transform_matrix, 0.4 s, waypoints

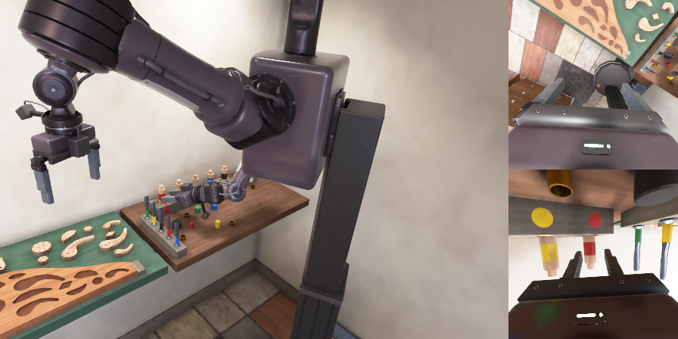R 531 -191 88, 94 0 -33, -1 100 -3, 42. L 426 308 400, 0 0 -100, 0 -100 0, 110. Base. Camera -122 764 765, 28 -86 -43, -93 -36 9
right matrix: -0.327 -0.009 0.945 0.531 -0.032 0.999 -0.002 -0.191 -0.944 -0.031 -0.327 0.088; gripper: 0.042
left matrix: 1.000 0.000 -0.002 0.426 0.000 -1.000 -0.001 0.308 -0.002 0.001 -1.000 0.400; gripper: 0.110
base: 0.000 0.000 0.000

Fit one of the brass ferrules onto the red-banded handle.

right matrix: -0.634 -0.287 0.718 0.462 -0.256 0.954 0.156 -0.145 -0.730 -0.085 -0.678 0.074; gripper: 0.039
left matrix: 1.000 0.000 -0.001 0.426 0.000 -1.000 0.000 0.307 -0.001 0.000 -1.000 0.400
